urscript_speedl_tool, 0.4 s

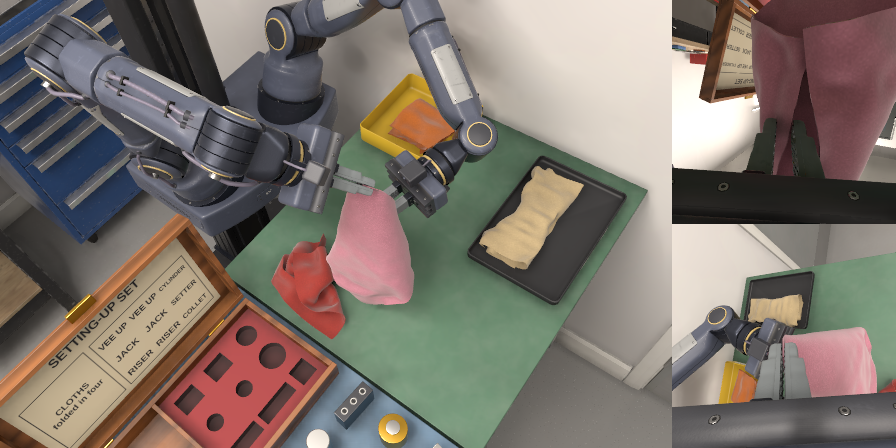R -33 698 528, 70 69 17, -34 53 -78, 2. L -28 851 577, -82 17 -54, 55 0 -83, 14. Camera 1091, -9 83 55, 99 10 0

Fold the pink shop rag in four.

speedl(in_tool([0.000, 0.000, 0.000, 0.00, 0.00, 0.00]), a=5) # right
rq_move(255) # right
speedl(in_tool([0.014, 0.000, 0.001, 0.00, 0.00, 0.00]), a=5) # left
rq_move(223) # left
